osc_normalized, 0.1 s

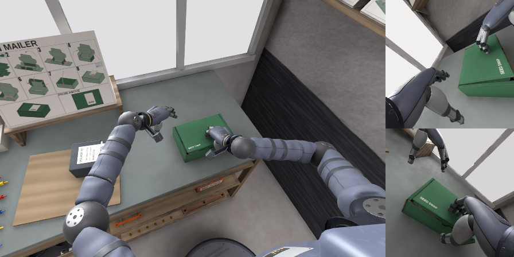R 533 -132 89, 16 -1 -99, 98 -7 16, 62, tips 14 9 124, 21 84 125, 4 88 125, -12 84 122, -27 86 109. L 683 13 114, 12 -23 -97, -42 87 -26, 96, tips 15 12 123, 21 -106 124, 4 -106 125, -12 -107 122, -28 -104 103. Base. Camera 192 187 810, 50 -32 -81, -45 -89 7

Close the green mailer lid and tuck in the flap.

[-0.003, 0.003, -0.027, 0.000, 0.000, 0.000, -0.29, 0.004, 0.023, 0.000, -0.001, -0.016, 0.000, -0.003, 0.011, -0.006, 0.000, -0.021, 0.001, 0.000, 0.000, 0.000, 0.000, 0.000, 0.000, 0.000, 0.000, 0.000, -1.00, 0.000, 0.000, 0.000, 0.000, 0.000, 0.000, 0.000, 0.000, 0.000, 0.000, 0.000, 0.000, 0.000, 0.000, 0.000, 0.000, 0.000, 0.000]
